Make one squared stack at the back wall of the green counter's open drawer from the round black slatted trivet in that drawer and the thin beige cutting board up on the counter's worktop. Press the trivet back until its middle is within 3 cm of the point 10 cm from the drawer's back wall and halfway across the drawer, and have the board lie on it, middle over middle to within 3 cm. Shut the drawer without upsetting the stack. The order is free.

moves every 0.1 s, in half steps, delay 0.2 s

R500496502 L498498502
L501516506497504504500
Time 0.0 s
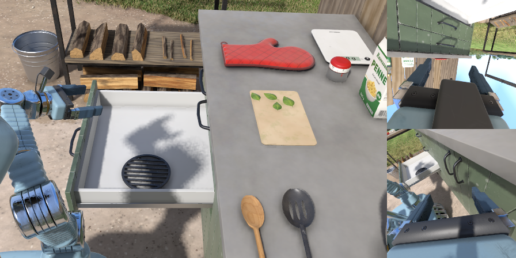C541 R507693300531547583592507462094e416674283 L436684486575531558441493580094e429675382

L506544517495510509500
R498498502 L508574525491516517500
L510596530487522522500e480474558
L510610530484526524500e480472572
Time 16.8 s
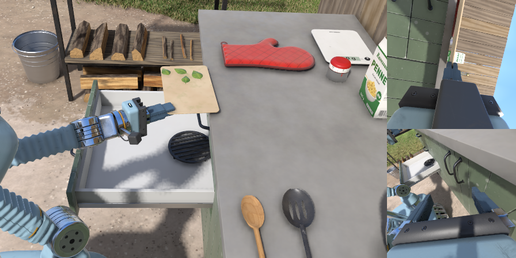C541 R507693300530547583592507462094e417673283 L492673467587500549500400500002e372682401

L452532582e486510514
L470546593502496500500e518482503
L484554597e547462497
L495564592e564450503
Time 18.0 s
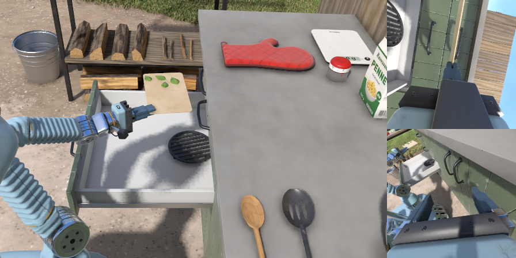C541 R507693300531547583592507462094e416674283 L477713511586502551502400501002e385673423

L512606516497506506500
L518600513497506506500
L527596510497508508500
L535590509495508509500
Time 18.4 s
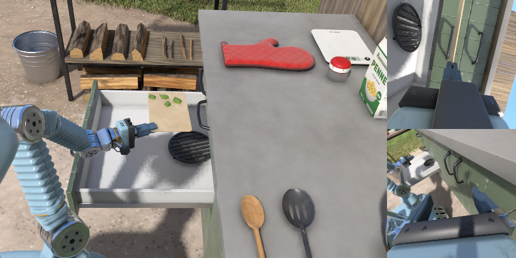C541 R507693300531547583592507462094e416674283 L478733515588505547505400502002e400671441

L541584508495508509500
L540570506497506510500
L534554503497506508500
L524534499497504506500
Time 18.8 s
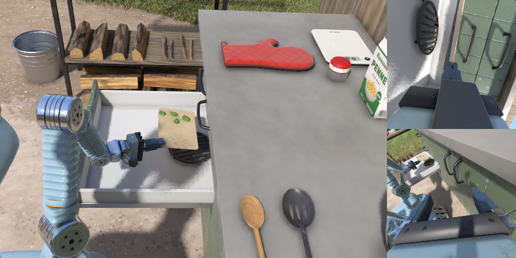C541 R507693300531547583592507462094e416674283 L487755517590513541512401506002e421674458

L514520500
L506506501500502502500
L500500500500502500500
hold
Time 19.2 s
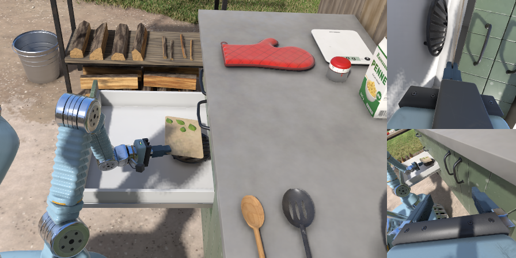C541 R507693300531547583592507462094e416674283 L491763517591517539516402507002e431678464

hold
hold
hold
L500494498
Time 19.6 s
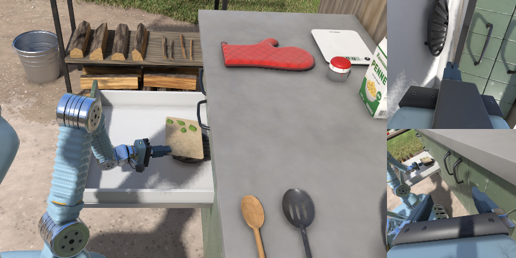C541 R507693300531547583592507462094e416674283 L491763517591518538516402507002e431679464

hold
L500494498
hold
hold
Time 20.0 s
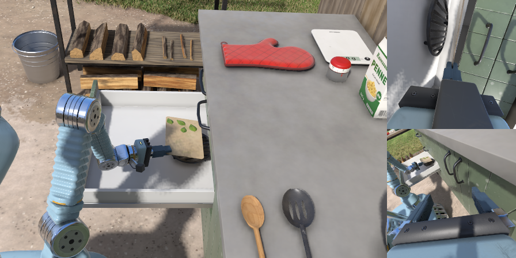C541 R507693300531547583592507462094e416674283 L492763517591518538516402507002e431679464

hold
L512506502
L524514503500500502500
L532522505499500504500
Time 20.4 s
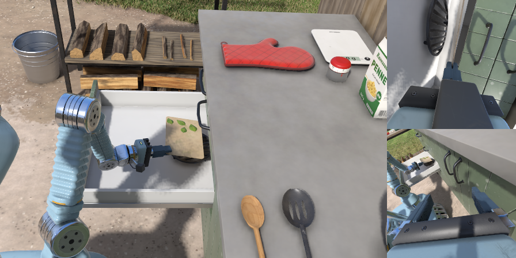C541 R507693300530547583592507462094e416674283 L492762517591518538516402507002e431678464

L530522504499500504500
L524520503
L514516500500500502523
L506508501
